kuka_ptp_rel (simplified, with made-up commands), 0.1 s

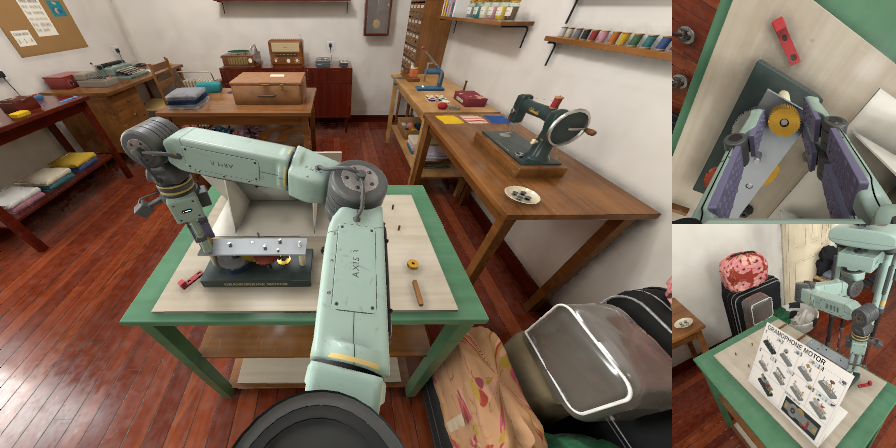R joints 22 101 -80 94 -78 98 -38, 696 234 893, 1 1 -100, 93 37 1, 36. Torso joints 579. Camera 238 -13 1315, 73 -12 -67, -16 -99 0

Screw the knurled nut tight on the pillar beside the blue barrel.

PTP_REL {A1 -0.15, A2 -0.59, A3 0.56, A4 -0.19, A5 -0.52, A6 0.62, A7 -11.52}
